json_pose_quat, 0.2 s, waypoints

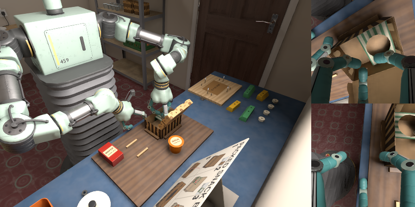R 342 128 53, -10 60 -79, 92 -25 -31, 74, tips 0 -45 147, 38 22 146, -38 23 147. L 442 207 90, 2 -2 -100, -12 99 -2, 22, tips 0 31 136, 11 -6 132, -11 -6 133. Base. Camera 922 -250 657, -60 53 -60, 67 75 -1
{"right": {"position": [0.342, 0.128, 0.053], "rotation": [0.292, -0.778, -0.539, -0.138], "gripper": 0.074, "thumb": [0.000, -0.045, 0.147], "index": [0.038, 0.022, 0.146], "middle": [-0.038, 0.023, 0.147]}, "left": {"position": [0.442, 0.207, 0.090], "rotation": [0.011, -0.060, 0.998, -0.008], "gripper": 0.022, "thumb": [0.000, 0.031, 0.136], "index": [0.011, -0.006, 0.132], "middle": [-0.011, -0.006, 0.133]}, "base": [0.000, 0.000, 0.000]}

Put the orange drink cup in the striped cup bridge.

{"right": {"thumb": [0.000, -0.046, 0.147], "index": [0.039, 0.023, 0.147], "middle": [-0.038, 0.023, 0.146]}, "left": {"position": [0.441, 0.207, 0.090], "rotation": [0.010, -0.058, 0.998, -0.006], "gripper": 0.026, "thumb": [0.000, 0.029, 0.134], "index": [0.017, -0.010, 0.132], "middle": [-0.017, -0.010, 0.133]}}
